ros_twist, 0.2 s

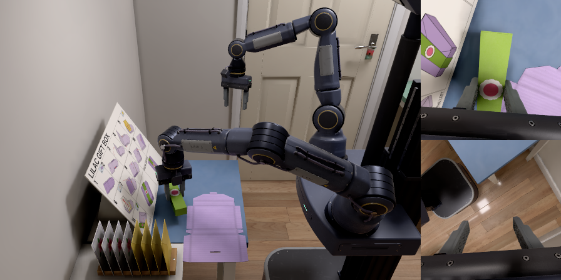R 399 -329 203, 0 17 -98, 87 -49 -9, 70. L 624 37 57, 0 0 -100, -95 -32 0, 38. Base. Camera 531 928 880, -2 -83 -56, -100 2 1

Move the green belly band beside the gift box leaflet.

right_twist: {linear: {x: 0.000, y: 0.000, z: 0.000}, angular: {x: 0.00, y: 0.00, z: 0.00}}
right_gripper: {position: 0.070}
left_twist: {linear: {x: 0.076, y: 0.153, z: -0.045}, angular: {x: 0.00, y: 0.02, z: -0.88}}
left_gripper: {position: 0.038}
cmd_vel: {linear: {x: 0.000, y: 0.000}, angular: {z: 0.00}}
